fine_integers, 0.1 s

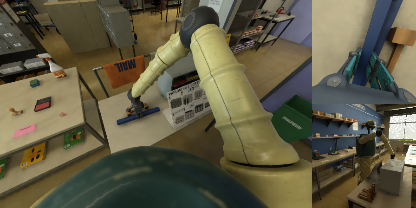R 574 208 33, -3 -3 -100, 86 50 -4, 24. Base. Head 8 51. Camera 126 11 768, 62 8 -78, 14 -99 0
57414,20848,3266,-15589,-27163,644,2364,0,0,0,1357,8967

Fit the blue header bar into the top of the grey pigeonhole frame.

57518,20958,7246,-15706,-27091,645,0,-2,0,0,1376,8966
